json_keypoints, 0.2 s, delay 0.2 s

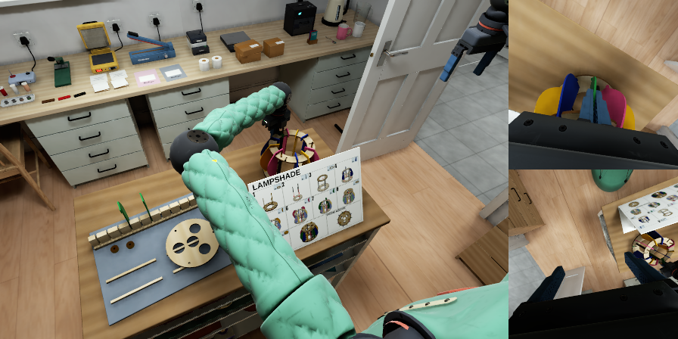R 630 -393 536, 0 0 -100, 0 100 0, 110. L 937 23 127, 1 1 -100, 36 -93 -1, 3. Base. Camera 107 410 970, 61 -22 -76, -31 -95 3
{"right": {"points": [630.0, -393.1, 655.7, 629.8, -458.0, 535.6, 629.8, -328.0, 535.7]}, "left": {"points": [936.1, 22.3, 246.7, 941.4, 12.7, 126.6, 933.1, 34.2, 126.8]}, "base": [0.0, 0.0, 0.000]}

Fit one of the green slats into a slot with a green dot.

{"right": {"points": [630.2, -392.9, 655.7, 629.9, -457.8, 535.7, 629.9, -327.8, 535.7]}, "left": {"points": [936.3, 22.2, 240.8, 940.9, 14.1, 120.7, 933.7, 32.9, 120.8]}}
